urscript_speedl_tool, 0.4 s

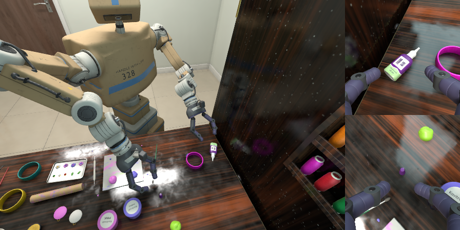R -69 527 235, 49 82 -30, -52 0 -85, 31, tips 0 -24 145, 0 23 146. L 161 536 447, 43 55 -72, -86 0 -51, 57, tips 0 37 146, 0 -37 147. Camera 1349, 1 68 73, 100 -1 0

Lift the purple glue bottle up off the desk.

speedl(in_tool([-0.001, 0.002, 0.081, 0.00, 0.00, 0.00]), a=5) # right
rq_move(186) # right
set_thumb([0.000, -0.021, 0.007]) # right
set_index([0.000, 0.027, 0.009]) # right
speedl(in_tool([-0.006, -0.002, 0.119, 0.00, 0.00, 0.00]), a=5) # left
rq_move(139) # left
set_thumb([0.000, 0.000, 0.000]) # left
set_index([0.000, 0.000, 0.000]) # left
